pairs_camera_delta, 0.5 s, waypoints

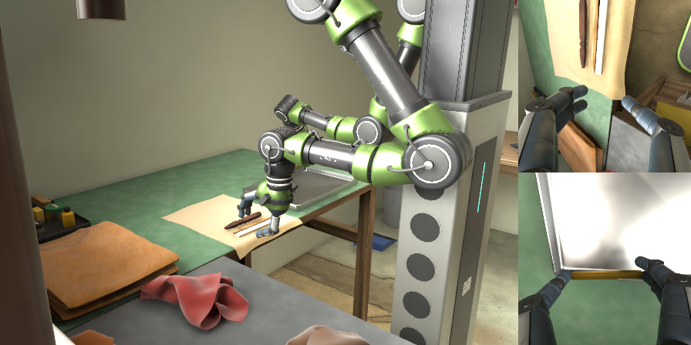R 143 -27 1691, 2 95 30, -56 26 -79, 95, tips 0 -57 146, 12 51 147, -12 60 146. L -15 125 1137, -45 60 66, 56 77 -32, 48, tips 0 33 146, 12 -32 147, -12 -32 146. Base. Camera 534, -1 -95 -30

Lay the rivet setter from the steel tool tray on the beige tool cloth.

R: position x=+0 y=-6 z=-2 rotation rx=+0.0 ry=-0.1 rz=+0.1 grip=-20 thumb thumb_x=+0 thumb_y=+17 thumb_z=+0 index index_x=+0 index_y=-8 index_z=+0 middle middle_x=+0 middle_y=-19 middle_z=+1 | L: position x=+0 y=-1 z=+1 grip=+1 thumb thumb_x=+0 thumb_y=+0 thumb_z=+0 middle middle_x=+0 middle_y=+0 middle_z=+1 | base forward=+0 left=+0 turn_left=+0.0
